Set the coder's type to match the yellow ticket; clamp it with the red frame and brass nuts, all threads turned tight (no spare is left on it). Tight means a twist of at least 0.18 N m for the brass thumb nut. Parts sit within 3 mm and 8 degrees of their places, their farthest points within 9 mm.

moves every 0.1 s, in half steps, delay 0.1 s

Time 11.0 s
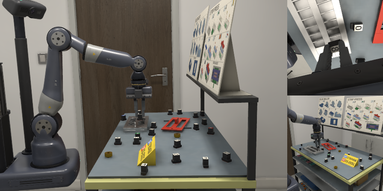C509 R494571556501600499600499494018e414485548

hold
R498498499
hold
R498502499
R501518498
R503532499
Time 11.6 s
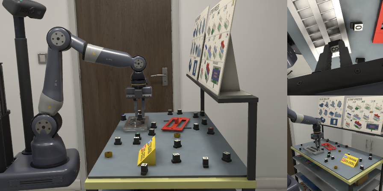C509 R494571556501600499600499494018e414485548

R503530499
R501522498
R499514497
R498512499
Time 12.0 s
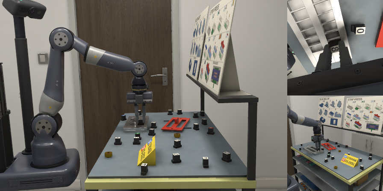C509 R494577556501600499600499494018e417486549

hold
hold
R500500500500500500513
hold
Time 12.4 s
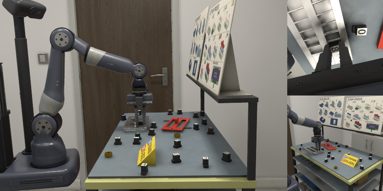C509 R494579556501600499600499494018e417486549

hold
hold
R501496498500502500500
R506480501501506498500
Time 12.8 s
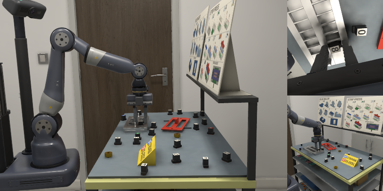C509 R494579556501600499600499494031e417486549

R517460502500512496500
R544448508504528489500
R572448514511544481500
R591456518515554476500
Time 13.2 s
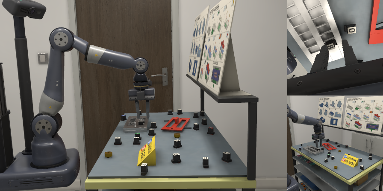C509 R499572557505600500598495483031e417486549

R599462520518560476500
R599470520520560477500
R600478521524560477500
R599488520529558477500
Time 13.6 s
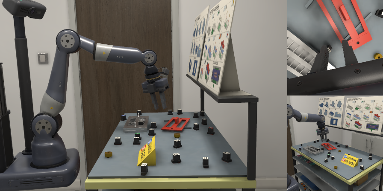C509 R520563561524597507580484442031e424488549

R601494519530558478500
R600504518532556479500
R593516517531550481500
R580532512524534486500
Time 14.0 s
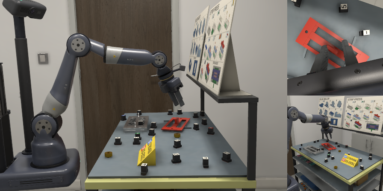C509 R542562566543589513546491412031e434492550

R563546505514518492500
R548548499506508497500
R540542497
R531530497
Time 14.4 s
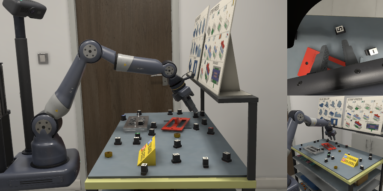C509 R557571567551585516529500404031e446499551

R520520497
R508510498
hold
hold
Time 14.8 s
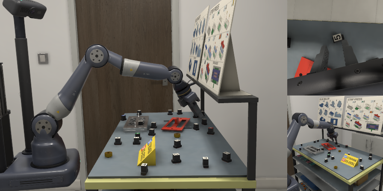C509 R562576567551585516529500404031e451503551

hold
hold
hold
R497496501
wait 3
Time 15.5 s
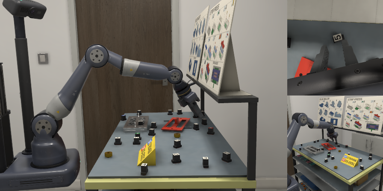C509 R562576567551584516529500404031e451503551

R511512497
R523526495
R525528496
R517518498
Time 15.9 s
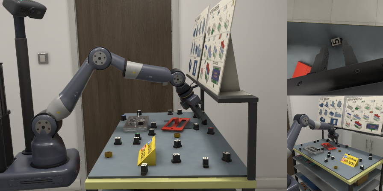C509 R565579567551585516529500404031e454506551

R508508498
hold
hold
hold
R497498501500498500479
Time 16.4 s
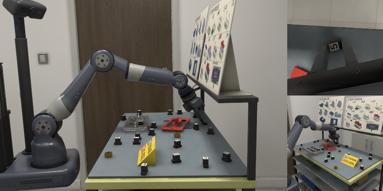C509 R567581566551585516529500404031e456508551

hold
R498498499
hold
hold
